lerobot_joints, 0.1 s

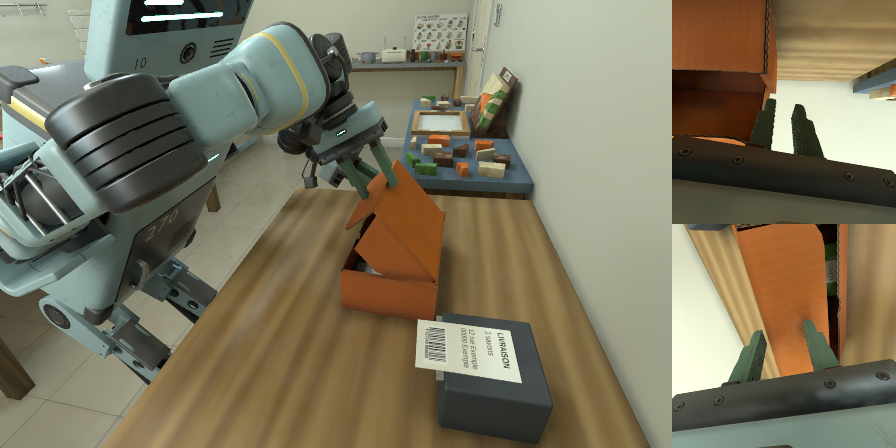R joints 150 15 -91 98 87 -89 -6, 542 -6 181, 48 0 -88, -88 0 -48, 44. L joints 153 37 -115 138 40 -82 99, 524 133 115, 87 -3 -50, 13 98 16, 20. Torso joints 285. Base. Camera 642 -556 438, -26 82 -51, 96 28 -5
{"right_j1.pos": 150.3, "right_j2.pos": 14.7, "right_j3.pos": -91.4, "right_j4.pos": 98.4, "right_j5.pos": 86.6, "right_j6.pos": -88.5, "right_j7.pos": -6.5, "right_grip.pos": 40, "left_j1.pos": 153.4, "left_j2.pos": 36.6, "left_j3.pos": -115.1, "left_j4.pos": 138.4, "left_j5.pos": 39.8, "left_j6.pos": -81.8, "left_j7.pos": 99.2, "left_grip.pos": 18, "t1.pos": 285.3, "forward.pos": 0.0, "left.pos": 0.0, "turn_left.pos": 0.0}

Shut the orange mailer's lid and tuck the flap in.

{"right_j1.pos": 150.1, "right_j2.pos": 14.9, "right_j3.pos": -91.6, "right_j4.pos": 98.4, "right_j5.pos": 86.3, "right_j6.pos": -88.3, "right_j7.pos": -6.4, "right_grip.pos": 40, "left_j1.pos": 161.5, "left_j2.pos": 41.9, "left_j3.pos": -117.9, "left_j4.pos": 131.3, "left_j5.pos": 58.3, "left_j6.pos": -67.3, "left_j7.pos": 73.5, "left_grip.pos": 18, "t1.pos": 284.9, "forward.pos": -0.1, "left.pos": 0.0, "turn_left.pos": 0.0}
